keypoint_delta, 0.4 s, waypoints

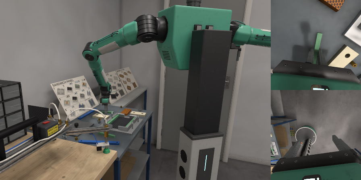R 703 89 1418, 0 100 -1, 100 0 -7, 110. L -227 538 1443, 1 100 -1, 3 -1 -100, 13. Base. Camera 550, 1 24 97, 100 -2 0

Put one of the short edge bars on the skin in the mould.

R500500501500500499500500499 L501482500498500512499500486
